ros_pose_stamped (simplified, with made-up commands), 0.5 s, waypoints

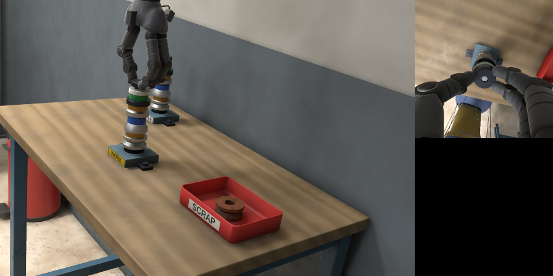R 742 164 201, 0 1 -100, 34 -94 -1, 29, tips 0 -27 176, 15 24 177, -15 25 177. Camera 302 -885 497, 49 80 -35, 87 -47 14
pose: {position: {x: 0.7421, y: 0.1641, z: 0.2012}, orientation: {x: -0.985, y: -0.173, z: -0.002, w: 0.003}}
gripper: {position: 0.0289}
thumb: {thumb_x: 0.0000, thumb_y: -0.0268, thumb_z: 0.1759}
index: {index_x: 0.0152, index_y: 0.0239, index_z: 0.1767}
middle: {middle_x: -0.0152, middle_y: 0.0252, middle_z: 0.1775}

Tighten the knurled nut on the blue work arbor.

pose: {position: {x: 0.7421, y: 0.1626, z: 0.1999}, orientation: {x: -0.926, y: 0.377, z: -0.001, w: 0.001}}
gripper: {position: 0.0139}
thumb: {thumb_x: 0.0000, thumb_y: -0.0152, thumb_z: 0.1724}
index: {index_x: 0.0152, index_y: 0.0178, index_z: 0.1750}
middle: {middle_x: -0.0152, middle_y: 0.0170, middle_z: 0.1745}
